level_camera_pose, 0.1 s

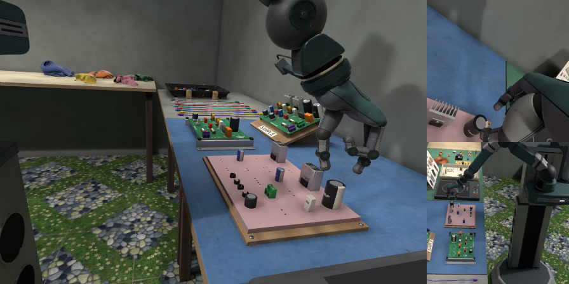R 222 148 364, 2 100 2, 100 -2 -8, 21, tips 15 22 124, 15 73 126, 6 44 74. Base. Camera 1044, 3 33 94, 100 -8 0
R556537341502600502600498492021t500500500i500500500m500500500 B500500500

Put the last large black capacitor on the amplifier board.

R556540342502600502600498492021t500500501
